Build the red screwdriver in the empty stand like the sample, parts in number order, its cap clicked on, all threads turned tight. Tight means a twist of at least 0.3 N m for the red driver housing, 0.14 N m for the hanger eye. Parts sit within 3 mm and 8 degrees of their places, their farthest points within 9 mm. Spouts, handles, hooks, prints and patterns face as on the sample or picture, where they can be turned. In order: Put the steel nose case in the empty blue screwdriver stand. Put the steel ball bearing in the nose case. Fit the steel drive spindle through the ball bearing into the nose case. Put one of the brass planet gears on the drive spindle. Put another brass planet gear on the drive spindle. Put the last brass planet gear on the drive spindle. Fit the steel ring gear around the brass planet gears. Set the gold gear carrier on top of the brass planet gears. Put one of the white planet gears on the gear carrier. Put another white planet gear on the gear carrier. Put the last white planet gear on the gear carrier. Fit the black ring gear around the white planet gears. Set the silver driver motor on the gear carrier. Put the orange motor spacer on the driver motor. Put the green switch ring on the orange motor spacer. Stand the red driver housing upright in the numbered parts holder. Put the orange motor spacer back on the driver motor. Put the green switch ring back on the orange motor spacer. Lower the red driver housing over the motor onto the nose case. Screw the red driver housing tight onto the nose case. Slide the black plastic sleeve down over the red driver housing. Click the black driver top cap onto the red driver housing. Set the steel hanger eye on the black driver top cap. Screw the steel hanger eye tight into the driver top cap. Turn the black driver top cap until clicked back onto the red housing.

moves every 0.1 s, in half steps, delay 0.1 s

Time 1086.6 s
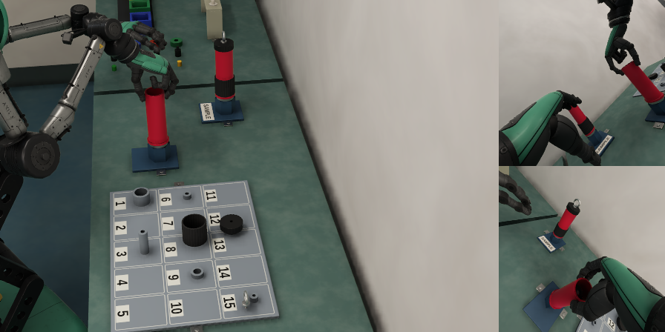C535 R441752685501600500592500539039t516519624i524572625m506574625r490540562l479539556e384743608 L428759745564571469436571530096t515512623i521394624m504394625r488393622l472396602e313734727

R500498500500506500500r500500497l501501498
R500498500500514500500
R500498500502522500500t502533489r500501497l500501498
R500498500500528500500
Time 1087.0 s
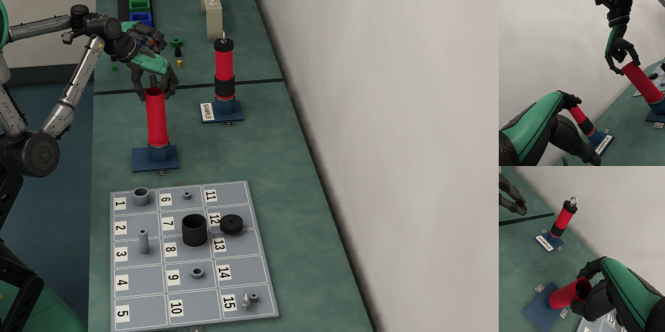C535 R441752685500600500594500533039t515519624i524572625m506574625r490540559l479540554e383743609 L428759745564571469436571530096t515512623i521394624m504394625r488393622l472396602e313734727

R500498500500530500500
R500498500500520500500t503535488i498483495m500482493r499501499l500501499
R500498498t506539486i498481495m499479493
Rt508544483i497479494m499477491r499501499l500501499
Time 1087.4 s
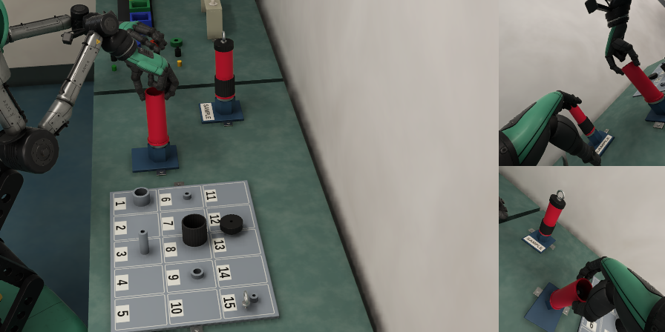C535 R441752686500600500598500517038t512520624i524571625m507574625r490542557l478541552e382743613 L428759745564571469436571530096t515512623i521394624m504394625r488393622l472396602e313734727

Rt509545481i497479493m499476490r500502499
R500498498500502500500
R500498498500508500500t509545481
R500498498500516500500
R500498498500520500500e506498512
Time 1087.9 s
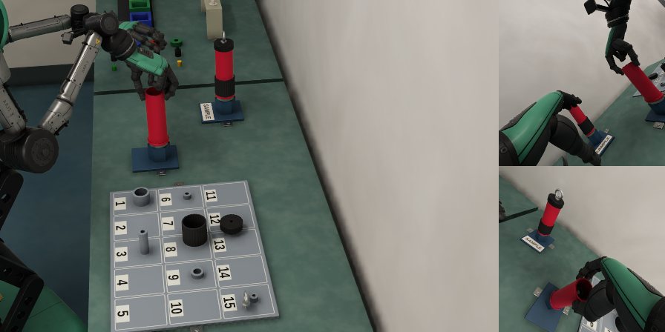C535 R441752686500600501599500514038t512520624i525571625m507574625r490543556l478542551e382744614 L428759745564571469436571530096t515512623i521394624m504394625r488393622l472396602e313734727

R500498496498520500500
R500498496498514500500t513545481m498475490e510496506
hold
hold
